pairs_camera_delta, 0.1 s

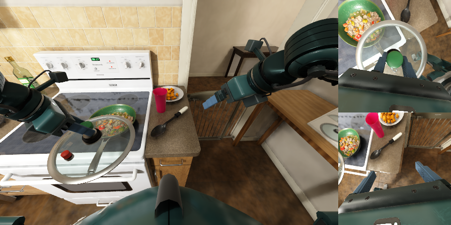R 169 -37 369, -22 26 94, 93 -24 28, 110. L -256 47 359, 27 45 85, 76 43 -48, 40. Base. Head 0 42. Camera 1429, 0 -74 -67

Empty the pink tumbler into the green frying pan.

R: position x=+1 y=+0 z=-1 rotation rx=+0.1 ry=+0.0 rz=+0.0 | L: position x=+0 y=-1 z=-2 rotation rx=+0.1 ry=+0.0 rz=+0.0 grip=-10 | base forward=+1 left=+28 turn_left=-0.1
